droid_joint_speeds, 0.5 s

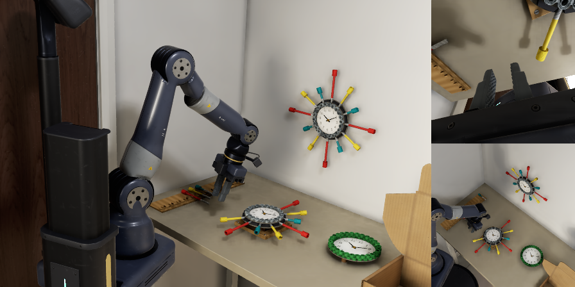R joints 33 26 100 9 70 -6, 353 -151 893, -15 27 -95, -53 -84 -16, 25. Torso joints 432. Camera -1163 -767 1607, 88 37 -31, 40 -92 4

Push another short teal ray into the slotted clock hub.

[-0.40, 0.12, -0.17, 0.32, -0.19, -1.42, 0.78, 0.000]
